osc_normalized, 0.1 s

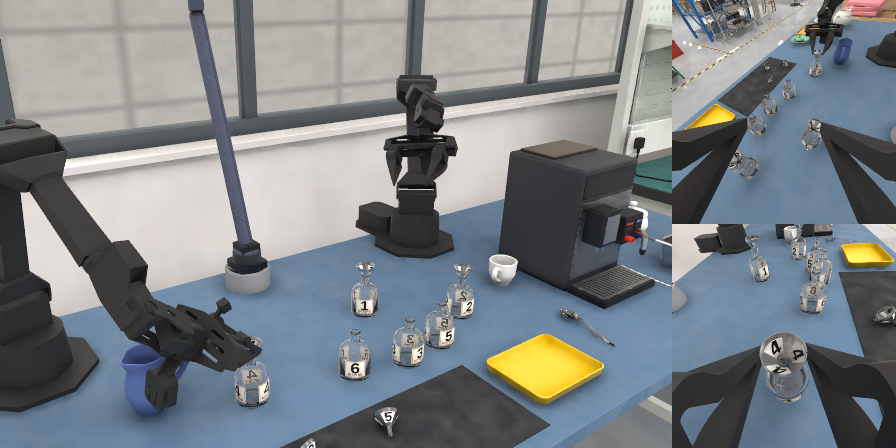R 359 -210 102, -9 81 -58, 100 9 -3, 37. L 263 236 265, 44 -69 -58, -89 -43 -15, 66. Camera 1073 -605 631, -73 58 -37, 62 78 1

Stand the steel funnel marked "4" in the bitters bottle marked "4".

[0.002, 0.001, 0.000, 0.002, 0.006, -0.004, 0.18, 0.000, 0.000, 0.000, 0.000, 0.000, 0.000, -1.00]
